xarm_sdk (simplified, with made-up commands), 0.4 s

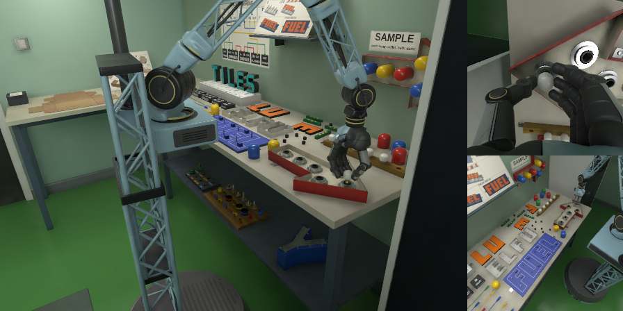R 588 -292 85, 0 0 -100, -24 97 0, 27, tips 0 -25 176, 30 20 178, 0 25 178, -30 19 177. Camera -162 -1074 630, 34 84 -42, 92 -39 -4
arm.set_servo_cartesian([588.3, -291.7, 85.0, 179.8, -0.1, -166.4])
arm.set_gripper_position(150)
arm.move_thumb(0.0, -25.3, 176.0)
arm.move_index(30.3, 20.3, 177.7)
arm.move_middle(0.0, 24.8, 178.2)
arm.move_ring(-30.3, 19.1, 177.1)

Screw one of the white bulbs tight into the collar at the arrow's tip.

arm.set_servo_cartesian([588.3, -291.7, 83.8, 179.9, 0.0, -217.5])
arm.set_gripper_position(65)
arm.move_thumb(0.0, -20.5, 175.0)
arm.move_index(30.3, 20.2, 177.8)
arm.move_middle(0.0, 17.8, 176.6)
arm.move_ring(-30.3, 19.1, 177.8)
